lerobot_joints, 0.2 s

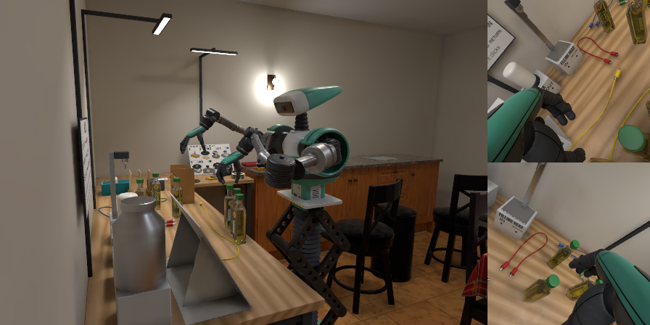R joints 110 89 -82 115 -97 80 -150, 439 -381 358, 1 0 -100, 100 -5 1, 96, tips 15 -12 123, 21 106 124, 4 106 125, -13 107 122, -28 104 102. L joints 82 30 -70 131 57 -99 73, 351 -16 266, -3 1 -100, -95 32 3, 41, tips 15 -19 124, 24 -75 125, 6 -75 125, -10 -40 66, -21 -39 59. Torso joints 333. Base. Camera 741 1288 547, -32 -93 -15, -94 33 1
{"right_j1.pos": 109.6, "right_j2.pos": 88.7, "right_j3.pos": -81.7, "right_j4.pos": 115.5, "right_j5.pos": -97.1, "right_j6.pos": 80.1, "right_j7.pos": -150.4, "right_grip.pos": 100, "right_thumb_x.pos": 15.0, "right_thumb_y.pos": -12.0, "right_thumb_z.pos": 123.1, "right_index_x.pos": 21.1, "right_index_y.pos": 105.6, "right_index_z.pos": 124.2, "right_middle_x.pos": 3.9, "right_middle_y.pos": 106.3, "right_middle_z.pos": 125.3, "right_ring_x.pos": -12.5, "right_ring_y.pos": 106.7, "right_ring_z.pos": 121.6, "right_little_x.pos": -28.1, "right_little_y.pos": 104.4, "right_little_z.pos": 102.2, "left_j1.pos": 81.8, "left_j2.pos": 30.2, "left_j3.pos": -69.8, "left_j4.pos": 131.3, "left_j5.pos": 57.3, "left_j6.pos": -98.8, "left_j7.pos": 73.1, "left_grip.pos": 43, "left_thumb_x.pos": 15.4, "left_thumb_y.pos": -18.8, "left_thumb_z.pos": 124.4, "left_index_x.pos": 23.7, "left_index_y.pos": -74.6, "left_index_z.pos": 125.1, "left_middle_x.pos": 6.3, "left_middle_y.pos": -74.8, "left_middle_z.pos": 125.0, "left_ring_x.pos": -9.8, "left_ring_y.pos": -40.1, "left_ring_z.pos": 65.9, "left_little_x.pos": -21.5, "left_little_y.pos": -39.3, "left_little_z.pos": 59.2, "t1.pos": 333.4, "forward.pos": 0.0, "left.pos": 0.0, "turn_left.pos": 0.0}

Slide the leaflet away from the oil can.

{"right_j1.pos": 109.6, "right_j2.pos": 88.7, "right_j3.pos": -81.8, "right_j4.pos": 115.4, "right_j5.pos": -97.1, "right_j6.pos": 80.1, "right_j7.pos": -150.5, "right_grip.pos": 100, "right_thumb_x.pos": 14.9, "right_thumb_y.pos": -12.0, "right_thumb_z.pos": 123.1, "right_index_x.pos": 21.1, "right_index_y.pos": 105.6, "right_index_z.pos": 124.2, "right_middle_x.pos": 3.9, "right_middle_y.pos": 106.3, "right_middle_z.pos": 125.3, "right_ring_x.pos": -12.6, "right_ring_y.pos": 106.7, "right_ring_z.pos": 121.6, "right_little_x.pos": -28.2, "right_little_y.pos": 104.3, "right_little_z.pos": 102.2, "left_j1.pos": 80.7, "left_j2.pos": 37.4, "left_j3.pos": -66.8, "left_j4.pos": 129.0, "left_j5.pos": 60.3, "left_j6.pos": -95.9, "left_j7.pos": 66.0, "left_grip.pos": 38, "left_thumb_x.pos": 15.4, "left_thumb_y.pos": -23.8, "left_thumb_z.pos": 124.4, "left_index_x.pos": 23.7, "left_index_y.pos": -72.6, "left_index_z.pos": 125.1, "left_middle_x.pos": 6.3, "left_middle_y.pos": -72.8, "left_middle_z.pos": 125.0, "left_ring_x.pos": -9.8, "left_ring_y.pos": -40.1, "left_ring_z.pos": 65.8, "left_little_x.pos": -21.4, "left_little_y.pos": -39.0, "left_little_z.pos": 59.3, "t1.pos": 333.4, "forward.pos": 0.0, "left.pos": 0.0, "turn_left.pos": 0.0}
